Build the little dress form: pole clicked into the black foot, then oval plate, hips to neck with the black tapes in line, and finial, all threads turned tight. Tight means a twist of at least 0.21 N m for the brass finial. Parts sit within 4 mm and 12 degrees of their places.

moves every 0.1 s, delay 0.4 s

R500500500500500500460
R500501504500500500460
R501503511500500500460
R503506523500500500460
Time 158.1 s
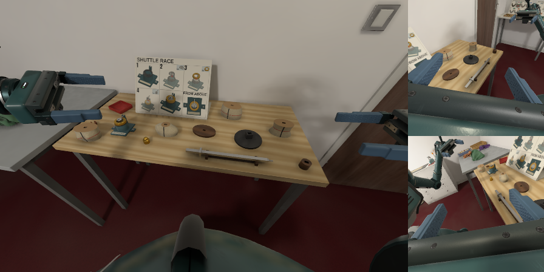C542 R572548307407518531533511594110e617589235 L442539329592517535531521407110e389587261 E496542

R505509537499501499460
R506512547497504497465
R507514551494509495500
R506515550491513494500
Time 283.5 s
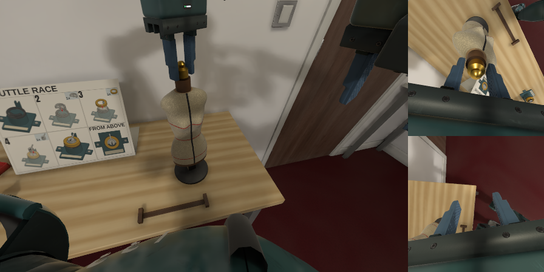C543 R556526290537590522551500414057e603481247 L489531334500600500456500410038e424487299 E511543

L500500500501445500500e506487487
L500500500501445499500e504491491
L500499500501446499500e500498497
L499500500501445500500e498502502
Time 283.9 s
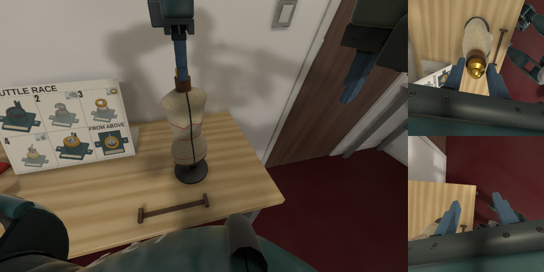C543 R556526290537590522551500414057e603481247 L489531334500600500536500407038e425483295 E511543

L500500500501445500500
L500500500501445500500e501499499
L500499500501446500500e499503503
L500500500501445499500e499501501
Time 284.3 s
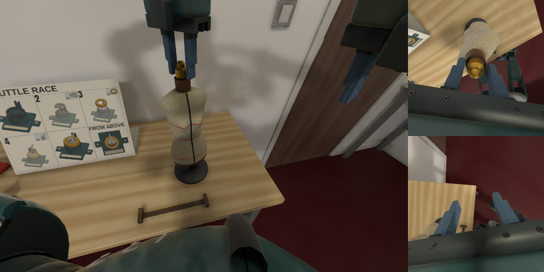C543 R556526290537590522551500414057e603481247 L489531334500600500593500462038e426481293 E511543

L500500500501445499500e500499499
L500500500501446500500e500500501
L500500500501447500500
L500500500500459500500e500501501
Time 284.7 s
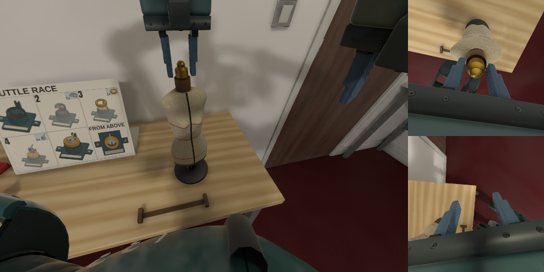C543 R556526290537590522551500414057e603481247 L489531334500600500591500542038e426480293 E511543

L500499499500472500500
L500500501500486500500
hold
hold
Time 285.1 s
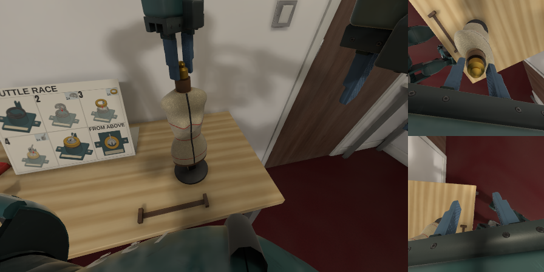C543 R556527290537590522551500414057e603481247 L489531334500600500534500594038e427480293 E511543

L500500500500500500462
hold
hold
hold
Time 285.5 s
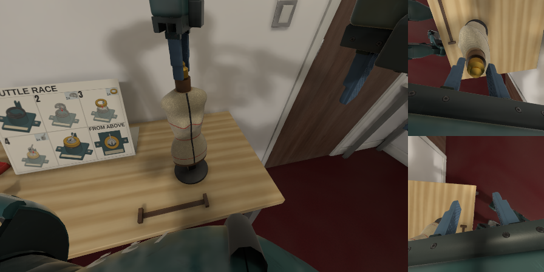C543 R556527290537590522551500414057e603481247 L489531334500600500517500599038e427480293 E511543

hold
hold
L500500500500504500500
L500500500500522500500
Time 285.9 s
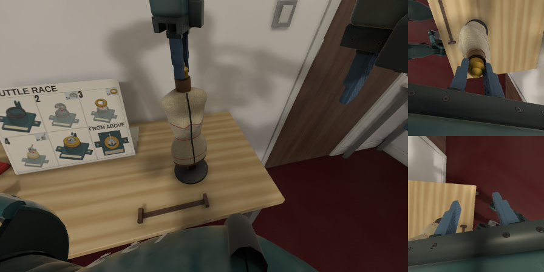C543 R556526290537590522551500414057e603481247 L489531334500600500517500599025e427480293 E511543

L500500500499542500500
L500500500499552500500
L500500500499554500500
L500500500499553501500
